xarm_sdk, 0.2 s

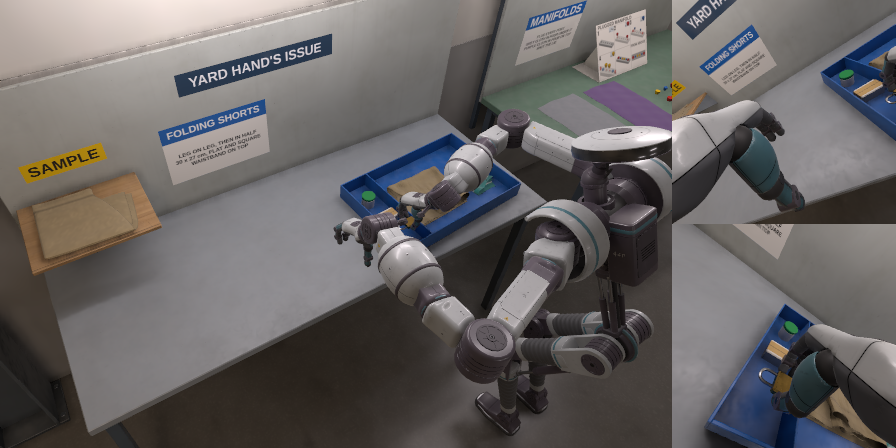R 587 279 921, 3 -1 -100, 100 -3 3, 35, tips 22 29 153, 30 84 154, 6 84 154. L 513 602 1047, 1 0 -100, -100 -2 -1, 105, tips 21 5 153, 30 -121 155, 6 -120 155. Base. Camera -302 1318 2328, 54 -42 -73, -59 -80 2
right.set_servo_cartesian([586.9, 279.0, 921.5, 178.4, 0.3, 88.5])
right.set_gripper_position(251)
right.move_thumb(21.7, 28.5, 153.5)
right.move_index(30.0, 83.7, 154.2)
right.move_middle(6.1, 84.4, 153.9)
left.set_servo_cartesian([512.7, 601.5, 1047.1, -179.6, -0.2, -88.9])
left.set_gripper_position(750)
left.move_thumb(21.1, 4.7, 153.2)
left.move_index(29.9, -121.0, 154.6)
left.move_middle(5.7, -120.3, 154.9)
base.move(0.0, 0.0, 0.0)

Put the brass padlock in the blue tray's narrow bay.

right.set_servo_cartesian([586.6, 279.2, 906.5, 178.3, 0.2, 88.5])
right.set_gripper_position(147)
right.move_thumb(23.4, 42.5, 150.9)
right.move_index(29.7, 74.3, 151.9)
right.move_middle(6.1, 80.7, 152.8)
left.set_servo_cartesian([512.4, 601.5, 1047.0, -179.6, -0.2, -88.9])
left.set_gripper_position(748)
left.move_thumb(21.2, 4.4, 153.3)
left.move_index(29.9, -120.2, 154.7)
left.move_middle(5.8, -120.2, 154.9)
